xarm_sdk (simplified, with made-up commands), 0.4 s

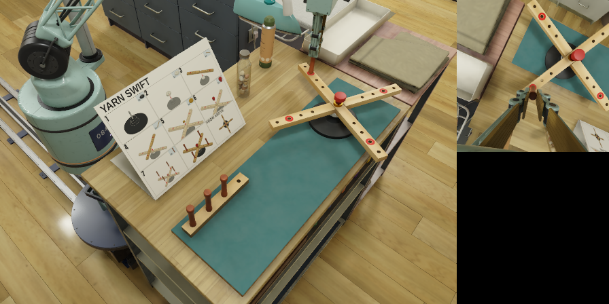R 802 479 200, 6 -4 -100, -2 -100 4, 19. Base. Camera 951 -652 995, -25 56 -79, 92 40 0
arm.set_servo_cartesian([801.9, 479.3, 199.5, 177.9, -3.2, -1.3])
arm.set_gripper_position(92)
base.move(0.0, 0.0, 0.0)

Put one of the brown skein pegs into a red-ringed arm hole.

arm.set_servo_cartesian([802.1, 479.3, 186.9, 177.9, -2.9, -1.3])
arm.set_gripper_position(48)
base.move(-0.2, 0.1, 0.0)
